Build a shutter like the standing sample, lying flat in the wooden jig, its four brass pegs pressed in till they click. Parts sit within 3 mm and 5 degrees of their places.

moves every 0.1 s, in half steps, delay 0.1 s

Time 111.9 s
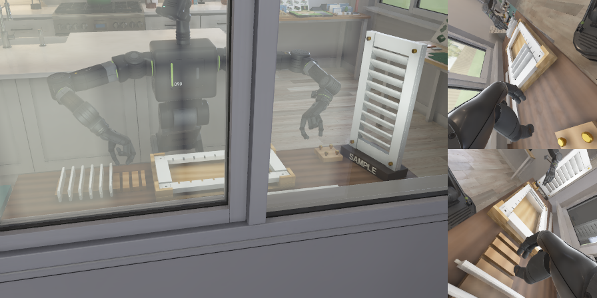C527 R397693607506598480597498523022t515529625i524566625m506565625r490540566l478539559e330639671 L591685661516591461592500540053t515487624i524419626m506419625r490460566l478461559e586633759

R451528490498500504500
R482530497
R497520500
R500506500
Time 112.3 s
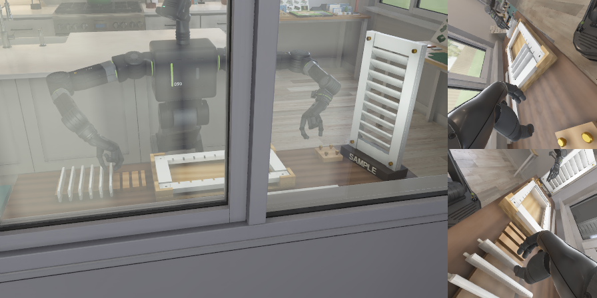C527 R391698606505598480597500523022t515528625i524566625m506565625r490540566l478539559e329639673 L591685661516591461592500540053t515487624i524419626m506419625r490460566l478461559e586633759

hold
hold
R500516500t500504499i500498500m500498500
R500532500t500506499i500496500m500496500
R498534501t500505500i500496500
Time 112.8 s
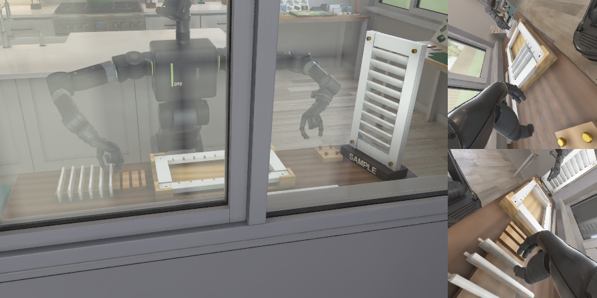C527 R391701606504598480597500523019t515530624i524565625m506564625r490540566l478539559e329641672 L591685661516591461592500540053t515487624i524419626m506419625r490460566l478461559e586633759

R498522501t500503500i500495500m500496500e502498496
R498510501t500503500i500495500m500496500
R499500498500502500500t500504500i500495500m500496500
Rt500504500i500495500m500496500
